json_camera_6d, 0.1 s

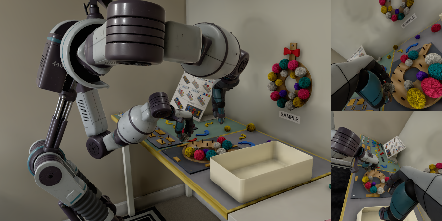R 198 19 1146, 4 96 29, 6 -29 95, 49, tips 21 23 153, 33 93 154, 9 93 154. L 85 113 1424, 9 83 55, -62 48 -62, 22, tips 20 -38 153, 33 -80 154, 9 -81 154. Base. Camera 620, -5 -96 -29
{"right": {"position": [0.198, 0.019, 1.146], "rotation": [-0.997, 0.021, 0.069, 0.060, -0.293, 0.954], "gripper": 0.049, "thumb": [0.021, 0.023, 0.153], "index": [0.033, 0.093, 0.154], "middle": [0.009, 0.093, 0.154]}, "left": {"position": [0.085, 0.113, 1.424], "rotation": [0.780, 0.287, -0.556, -0.619, 0.480, -0.622], "gripper": 0.022, "thumb": [0.020, -0.038, 0.153], "index": [0.033, -0.080, 0.154], "middle": [0.009, -0.081, 0.154]}, "base": [0.000, 0.000, 0.000]}

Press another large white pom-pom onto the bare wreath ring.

{"right": {"position": [0.198, 0.019, 1.146], "rotation": [-0.997, 0.022, 0.069, 0.060, -0.295, 0.954], "gripper": 0.049, "thumb": [0.022, 0.024, 0.153], "index": [0.033, 0.092, 0.154], "middle": [0.009, 0.092, 0.154]}, "left": {"position": [0.088, 0.137, 1.415], "rotation": [0.779, 0.282, -0.561, -0.621, 0.475, -0.623], "gripper": 0.007, "thumb": [0.023, -0.058, 0.146], "index": [0.032, -0.071, 0.152], "middle": [0.009, -0.071, 0.150]}, "base": [0.000, 0.000, 0.000]}
